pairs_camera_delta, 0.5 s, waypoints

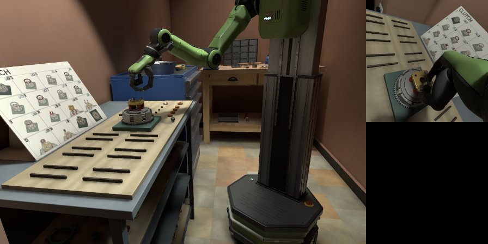R -159 -118 892, 6 95 31, -86 21 -47, 2, tips 18 34 107, 19 57 108, 7 44 66, -10 42 58. Base. Camera 1121, -5 -95 -31

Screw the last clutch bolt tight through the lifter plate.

position x=-17 y=+27 z=-29 rotation rx=-0.5 ry=-3.2 rz=-0.7 grip=-2 thumb thumb_x=+0 thumb_y=+6 thumb_z=-3 index index_x=+1 index_y=-6 index_z=-4 middle middle_x=+0 middle_y=+1 middle_z=-2 ring ring_x=+0 ring_y=+1 ring_z=-2 | base forward=+0 left=+0 turn_left=+0.0
